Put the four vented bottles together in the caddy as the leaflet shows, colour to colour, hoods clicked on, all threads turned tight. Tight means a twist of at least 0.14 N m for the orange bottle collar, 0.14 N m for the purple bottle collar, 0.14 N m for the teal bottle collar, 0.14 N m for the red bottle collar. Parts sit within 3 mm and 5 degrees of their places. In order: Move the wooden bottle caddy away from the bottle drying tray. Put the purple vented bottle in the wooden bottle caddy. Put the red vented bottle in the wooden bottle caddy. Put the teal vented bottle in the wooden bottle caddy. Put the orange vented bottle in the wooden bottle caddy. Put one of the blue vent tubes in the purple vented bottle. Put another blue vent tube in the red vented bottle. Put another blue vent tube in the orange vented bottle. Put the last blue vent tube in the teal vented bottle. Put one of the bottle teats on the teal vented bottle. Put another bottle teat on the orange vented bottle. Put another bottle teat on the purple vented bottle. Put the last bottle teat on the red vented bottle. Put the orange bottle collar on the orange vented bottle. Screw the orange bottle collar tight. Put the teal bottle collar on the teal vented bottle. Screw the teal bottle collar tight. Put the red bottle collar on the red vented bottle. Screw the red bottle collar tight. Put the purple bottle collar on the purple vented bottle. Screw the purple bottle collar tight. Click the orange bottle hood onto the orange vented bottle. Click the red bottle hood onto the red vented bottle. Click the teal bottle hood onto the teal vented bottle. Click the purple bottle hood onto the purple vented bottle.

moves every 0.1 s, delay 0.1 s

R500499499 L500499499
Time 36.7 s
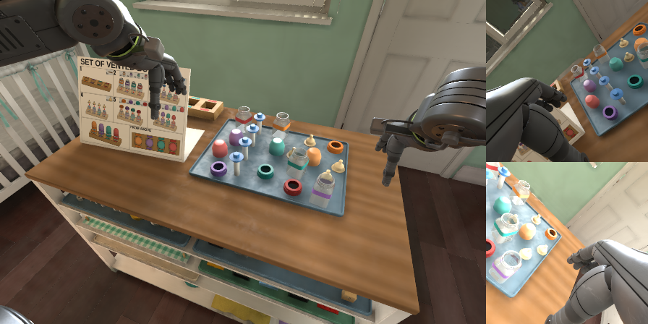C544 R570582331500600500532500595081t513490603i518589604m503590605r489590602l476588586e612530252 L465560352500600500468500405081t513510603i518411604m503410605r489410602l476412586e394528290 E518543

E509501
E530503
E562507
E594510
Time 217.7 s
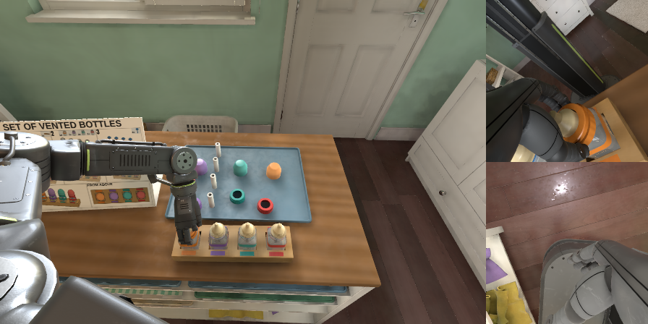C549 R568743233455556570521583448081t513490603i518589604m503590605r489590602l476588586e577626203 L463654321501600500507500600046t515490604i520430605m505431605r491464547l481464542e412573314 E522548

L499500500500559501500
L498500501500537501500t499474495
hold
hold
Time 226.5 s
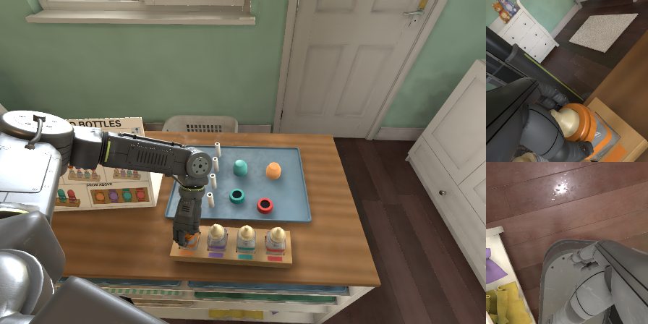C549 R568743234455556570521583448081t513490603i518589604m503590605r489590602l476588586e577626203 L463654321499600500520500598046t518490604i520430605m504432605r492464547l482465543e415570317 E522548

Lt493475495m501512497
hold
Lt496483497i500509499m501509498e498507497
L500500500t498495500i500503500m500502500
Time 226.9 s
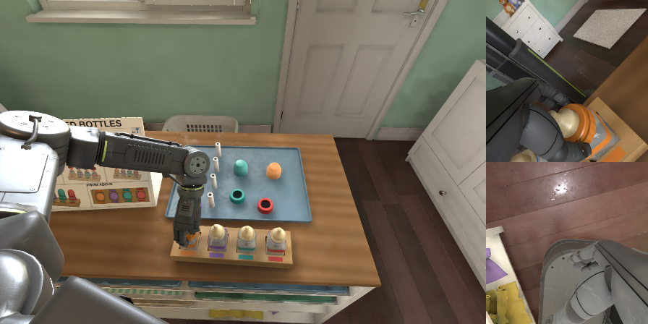C549 R568743233455556570521583448081t513490603i518589604m503590605r489590602l476588586e577626203 L463654321500600500518500598046t516490604i520430605m504432605r492464547l482465543e415570317 E522548

L500499500t500501500i500499500m500499500e500500500
Lt500501500m500499500e503495503
L500496499t500502500i500498500m500498500
L500483499t499502500i500498500m500498500e499483503
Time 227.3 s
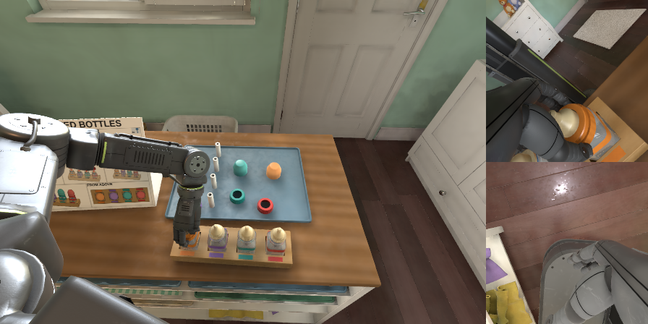C549 R568743233455556570521583448081t513490603i518589604m503590605r489590602l476588586e577626203 L463654321500600500518500598050t517492604i520428605m504430605r492464547l482465543e415570317 E522548

L501469500500497500500t498508500i500494500m501494500r500500501l500500501e494475501
L504456504500487500500t497508500i499493500m501493500r500501503l501502502e489471498
L509452511500475500500t497505500i499496500m501495500r500502506l500501502
L518459522499466500500i499500500r500501504l501501504
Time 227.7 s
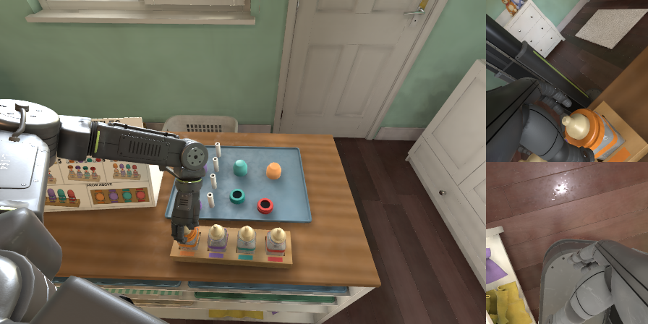C549 R568743233455556570521583448081t513490603i518589604m503590605r489590602l476588586e577626202 L464644322500600501510499599064t515499604i520421605m504423605r492465549l482466544e412561316 E522548

L526471532499462500500i500502500l500501504
L532486540499460500500t499499500r500500502l500500502
L534498544500460500500l500500501e517503510
L535508544500460499500l500500501e522507512
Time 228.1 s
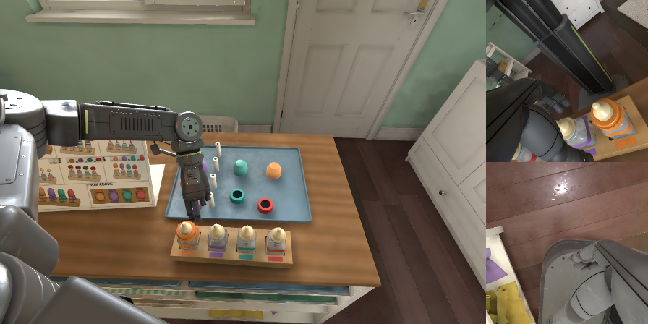C549 R568743233455556570521583448081t513490603i518589604m503590605r489590602l476588586e578626202 L472635333499600500467500595064t513499604i520423605m505422605r492466553l482467548e414560318 E522548

L535515543501460499500r500500502e522510511
L534521542501460499500l500500501e523514510
L532526540501460500500l501500501e522517508
L530530538501459500500e522519507
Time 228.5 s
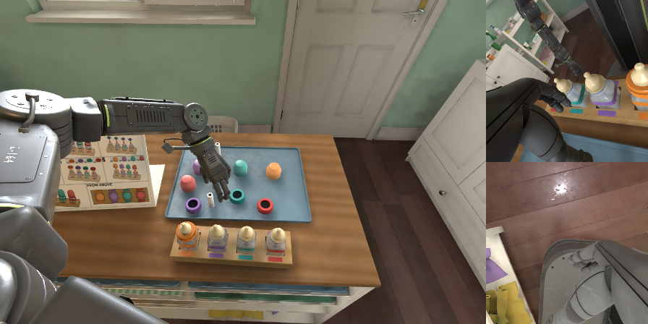C549 R568743233455556570521583448081t513490603i518589604m503590605r489590602l476588586e577626202 L484640347500600499429500570063t513499604i520423605m505422605r492466555l482467549e422565321 E522548

L528535536501459499500e521521505
L525539532501460499500l500500501
L521541526502463499500
L514537517502469500500
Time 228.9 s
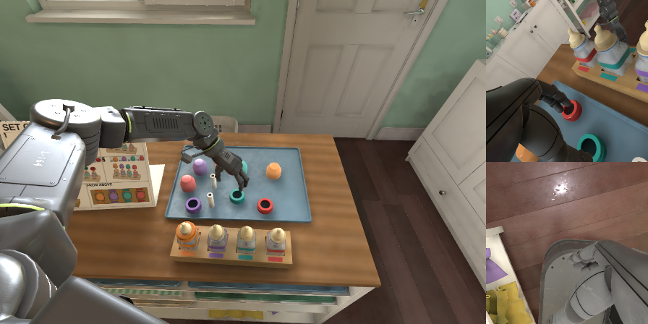C549 R568743233455556570521583448081t513490603i518589604m503590605r489590602l476588586e577626202 L493652359500600498405500531063t513499604i520423605m505422605r492466555l482467550e430572322 E522548

L508530509502477500500
L503519504501486500500
hold
L501503499
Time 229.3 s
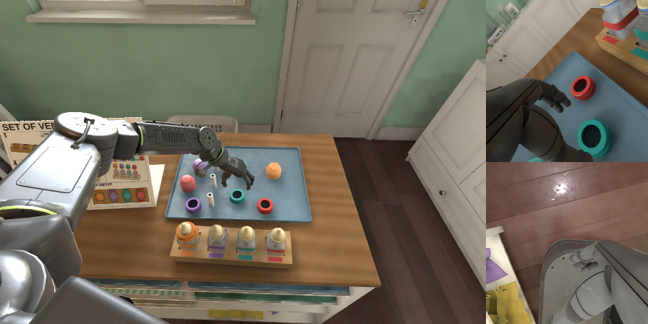C549 R568743233455556570521583448081t513490603i518589604m503590605r489590602l476588586e577626202 L496661363500600499400500506063t513499604i520423605m505422605r492466555l482467550e431576322 E522548

hold
hold
L500501499
L499509499501499500500
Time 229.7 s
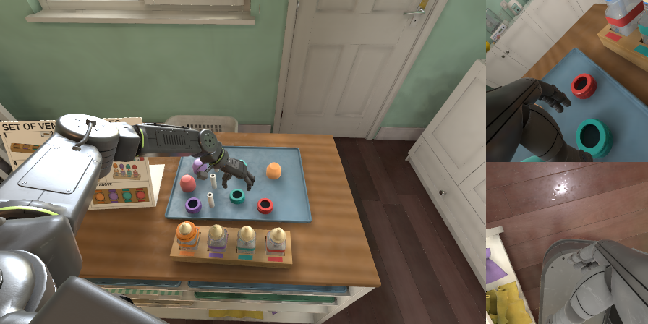C549 R568743233455556570521583448081t513490603i518589604m503590605r489590602l476588586e577626202 L496661363500600500400500505063t513499604i520423605m505422605r492466555l482467550e431576322 E522548

L499518499
L499526499
L499530498e514521496
L500527498e514519496
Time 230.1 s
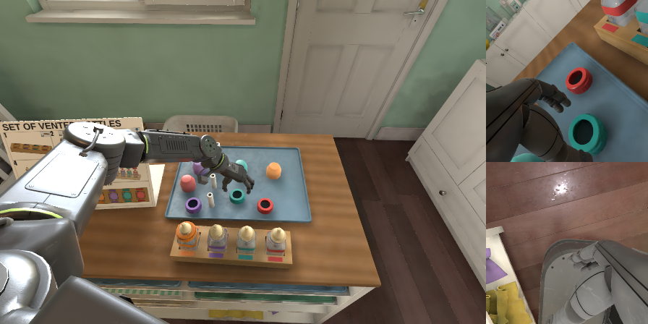C549 R568743233455556570521583448081t513490603i518589604m503590605r489590602l476588586e577626202 L496669363500600500400500504063t513499604i520423605m505422605r492466555l482467550e434582321 E522548

L499522499e512516496
L500514499e508511497
Le504506498
hold
